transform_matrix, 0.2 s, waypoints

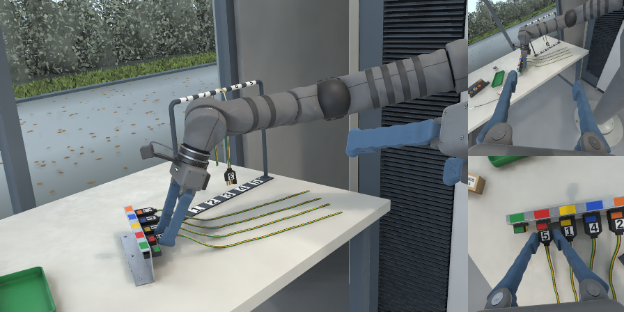R 720 67 61, 36 23 -90, 56 -83 1, 31. L 272 341 321, 52 -76 -38, -84 -39 -38, 124. Camera 320 956 515, 25 -92 -29, -97 -24 -7
right matrix: 0.748 0.559 0.358 0.720 0.508 -0.829 0.234 0.067 0.428 0.007 -0.904 0.061; gripper: 0.031
left matrix: -0.147 -0.839 0.523 0.272 -0.516 -0.386 -0.764 0.341 0.844 -0.382 -0.377 0.321; gripper: 0.124

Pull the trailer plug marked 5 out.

right matrix: 0.739 0.584 0.336 0.713 0.533 -0.812 0.238 0.060 0.412 0.004 -0.911 0.061; gripper: 0.000
left matrix: -0.147 -0.839 0.524 0.270 -0.517 -0.386 -0.764 0.341 0.843 -0.383 -0.377 0.322
